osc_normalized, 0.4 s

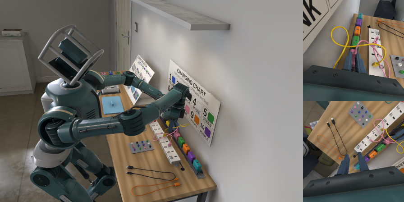R 518 -33 240, -12 3 -99, 23 97 0, 26. L 581 188 70, 35 -73 -59, -93 -36 -10, 11. Base. Camera 403 -983 910, 1 87 -49, 100 3 6

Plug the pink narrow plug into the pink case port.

[0.000, 0.000, 0.000, 0.000, 0.000, 0.000, 0.53, 0.002, 0.000, -0.023, 0.000, 0.000, 0.000, 1.00, 0.000, 0.000, 0.000]
